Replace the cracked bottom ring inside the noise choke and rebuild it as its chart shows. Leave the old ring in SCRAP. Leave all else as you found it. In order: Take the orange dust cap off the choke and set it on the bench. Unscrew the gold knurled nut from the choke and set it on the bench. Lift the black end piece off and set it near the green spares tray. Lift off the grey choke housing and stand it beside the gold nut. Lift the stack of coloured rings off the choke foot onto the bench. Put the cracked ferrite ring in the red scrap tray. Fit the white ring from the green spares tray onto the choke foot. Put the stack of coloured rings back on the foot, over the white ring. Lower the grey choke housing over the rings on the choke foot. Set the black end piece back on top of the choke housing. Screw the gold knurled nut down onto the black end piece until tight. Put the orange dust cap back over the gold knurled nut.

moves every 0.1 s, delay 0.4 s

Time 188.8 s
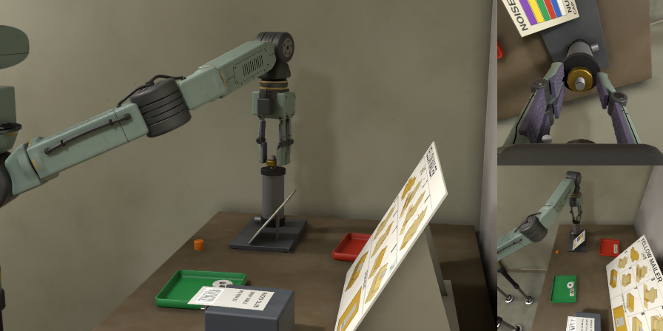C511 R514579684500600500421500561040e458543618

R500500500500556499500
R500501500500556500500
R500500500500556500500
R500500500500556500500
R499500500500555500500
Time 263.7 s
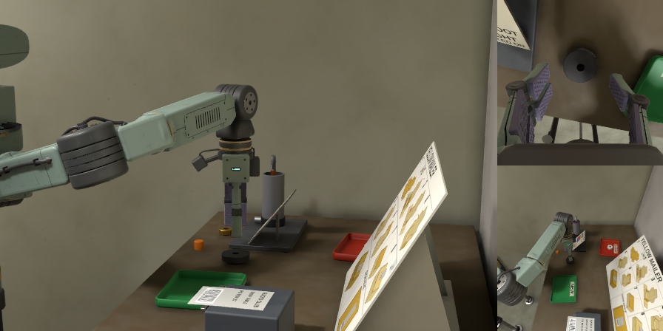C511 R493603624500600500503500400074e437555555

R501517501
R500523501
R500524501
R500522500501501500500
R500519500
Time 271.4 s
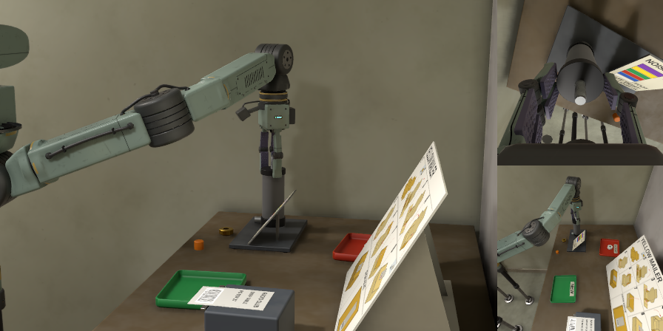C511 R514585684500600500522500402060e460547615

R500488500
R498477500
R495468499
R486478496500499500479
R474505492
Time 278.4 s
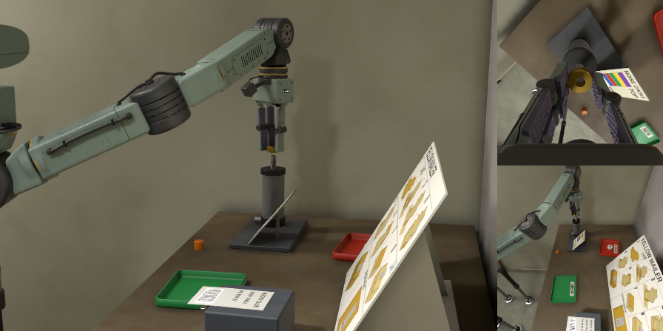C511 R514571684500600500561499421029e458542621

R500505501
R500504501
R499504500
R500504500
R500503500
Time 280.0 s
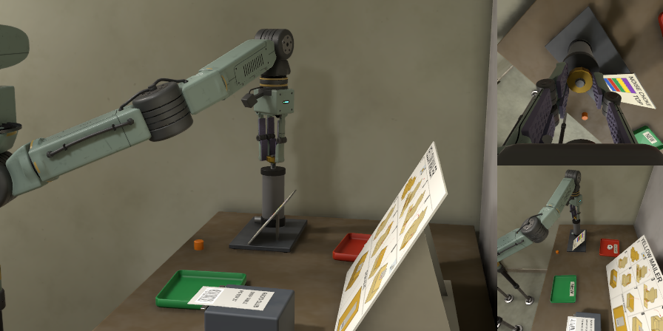C511 R514577684500600500561500421029e459545619

hold
hold
R500501500500523500500
R500501500500546500500
R500501500500555500500
R500501500500554500500
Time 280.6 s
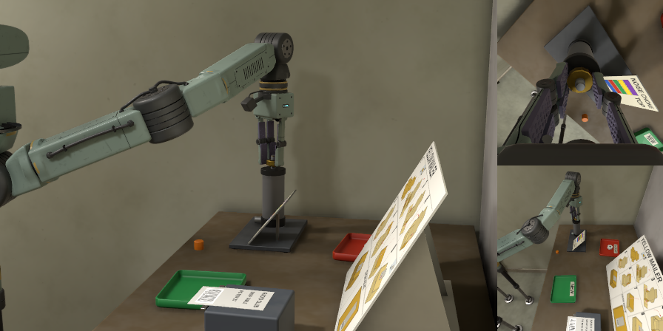C511 R514579684500600500561500421029e459546618

R500501500500554500500
R500501500500555500500
R500501500500555500500
R500501500500555500500
R500501500500555500500
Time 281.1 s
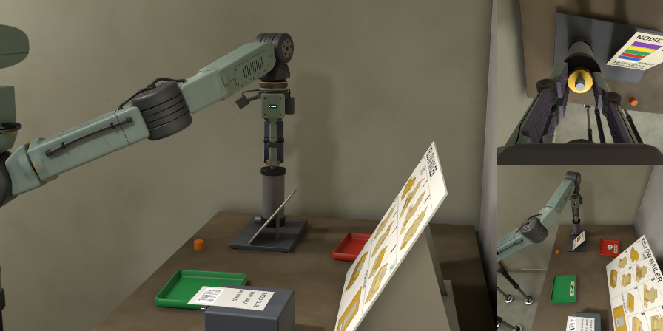C511 R514579684500600500482500402029e459544618

R500501500500555500500e496492499
R500501500500555500500
R500501500500555500500
R500501500500556500500
R500501500500556500500
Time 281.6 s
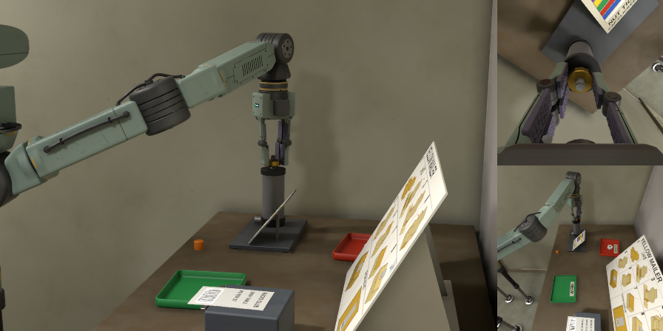C511 R514579684500600500406500465029e458542618

R500501500500555500500
R500501500500555500500
R500501500500554500500
R500501500500554500500e500500499
R500501500500554500500
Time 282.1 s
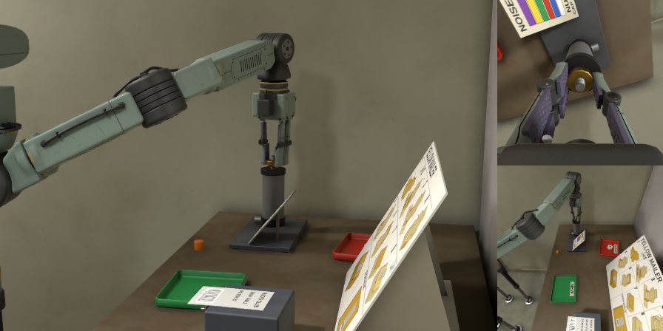C511 R514579684500600500422500563029e456538618

R500501500500555500500e501501499
R500501500499556500500e500502500
R500501500500556500500
R500501500500555500500
R500501500500555500500e501502499
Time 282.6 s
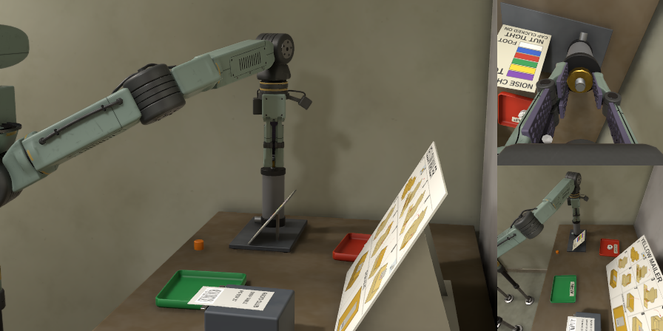C511 R514579684500600500513500599029e455537618

R500501500500555500500
R500501500500555500500
R500501500500554500500
R500501500500550500511
R500501500500532500500
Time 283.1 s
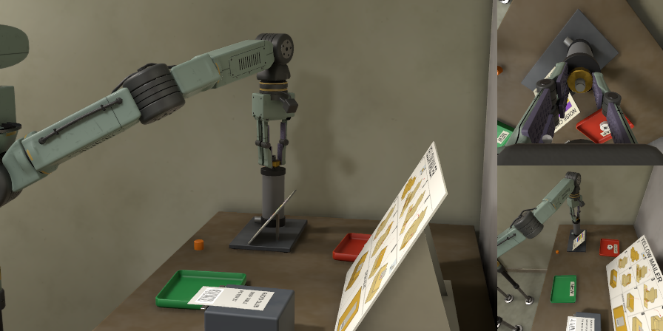C511 R514579684500600500592500539029e455536618

R500501500500511500500
hold
R500500500500496500500
R500500500500477500500
R500500500500456500500
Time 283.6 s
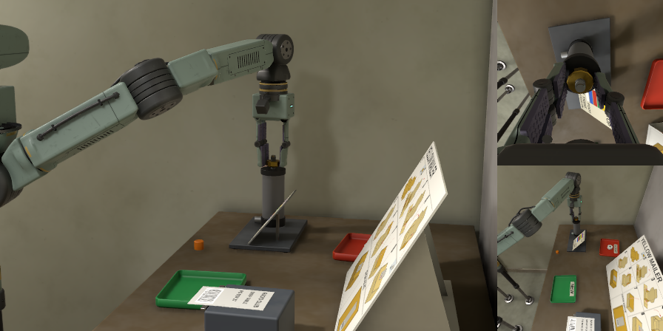C511 R514580684500600500592500461038e454534618

R500499500500446500500
R501499500500445500500
R500500500500444500500
R500500500500444500500
R500500500499445500500
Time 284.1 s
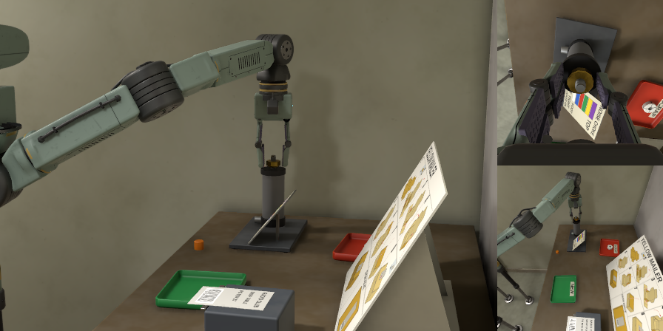C511 R514580684500600500600500504041e455535618

R500500500499444500500
R500500500500443500500
R500500500500444500500
R500500500500445500500
R500500500500445500500
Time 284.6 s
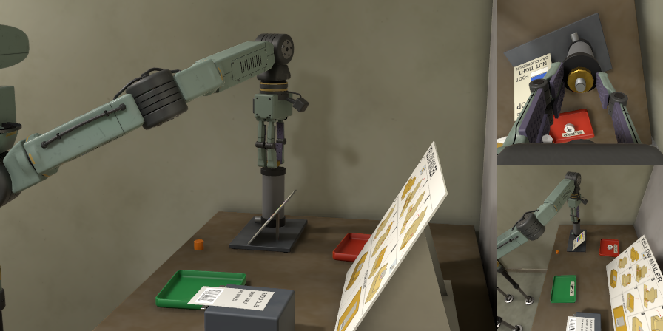C511 R514580684500600499547500588041e456539618

R500500500500444500500
R500500500500445500500
R500500500500444500500
R500500500499445500500
R500500500499444500500
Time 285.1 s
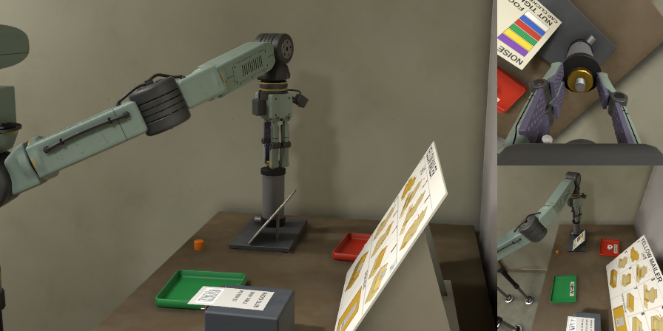C511 R514579684500600500447500585041e458542617

R500500500500445500500
R500500500500445501500
R500499500500445501500
R500500501500443500500
R500500500500443500500
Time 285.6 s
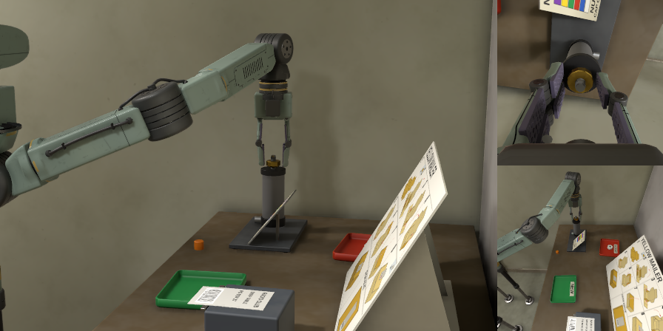C511 R514579684501600500400501496041e459545617

R500500500500444500500
R500500500500445500500
R500500500500444500500
R500499500500444500500
R500500500500444500500
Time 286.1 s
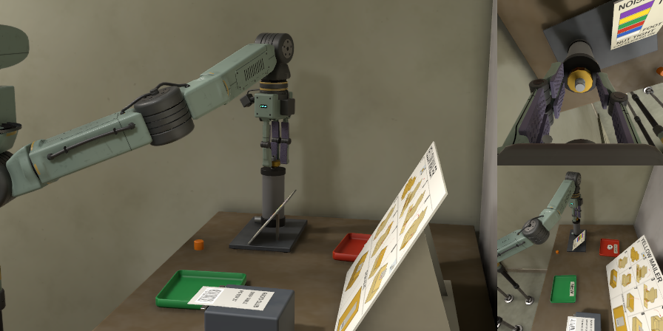C511 R514579684500600500453500412041e460547618

R500500500500449500500
R500500500500468500500
hold
hold
R500500500500500500480
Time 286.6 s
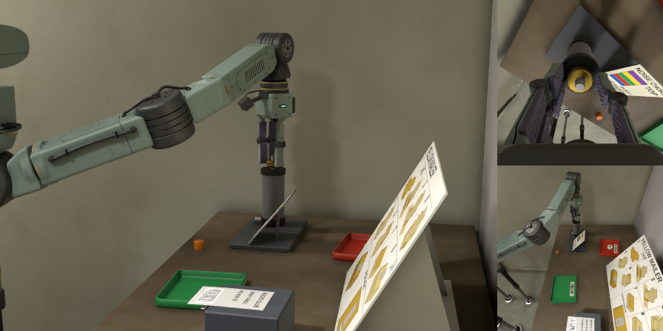C511 R514579684500600500552500415041e460548618

hold
hold
hold
hold
hold
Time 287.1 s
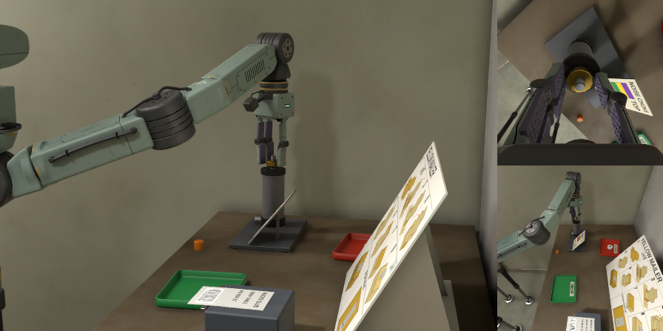C511 R514579684500600500567500426037e460549618

hold
hold
hold
hold
R500500500500523500500
